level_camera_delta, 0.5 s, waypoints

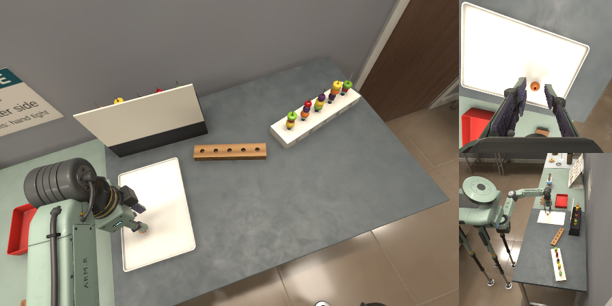R -278 545 124, 1 100 0, 55 0 -83, 34. Base. Camera 1486, -8 88 48, 100 10 0

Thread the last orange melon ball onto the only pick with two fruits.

R485520490500500501500 B500500500
